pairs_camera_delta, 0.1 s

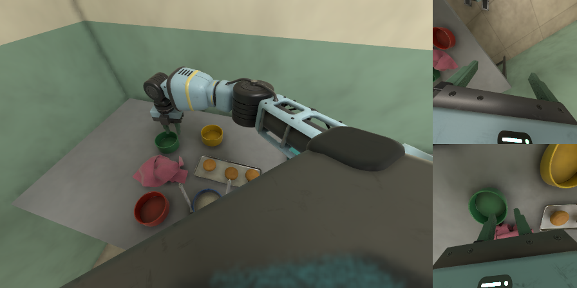R -190 -58 636, 0 63 78, 99 8 -6, 39. L -504 191 140, 0 62 78, -88 38 -30, 110. Base. Head -29 52. Camera 573, 0 -62 -78

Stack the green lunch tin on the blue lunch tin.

R: position x=+1 y=+3 z=+4 | L: position x=+0 y=+0 z=+0 | base forward=+0 left=+0 turn_left=+0.0
